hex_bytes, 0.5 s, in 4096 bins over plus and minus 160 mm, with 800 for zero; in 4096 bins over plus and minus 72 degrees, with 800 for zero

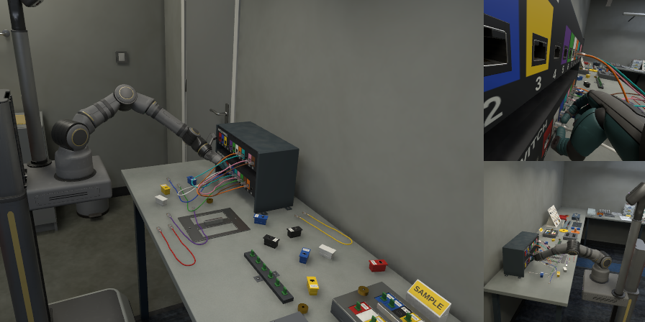R -26 623 1484, 62 77 12, 37 -15 -92, 2, tips 14 27 91, 15 47 93, 5 38 53. Base. Camera 706, 2 36 93, 100 -5 0

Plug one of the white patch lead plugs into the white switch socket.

8167FE81B7FA822804FFF800800800800800800800800800800800800
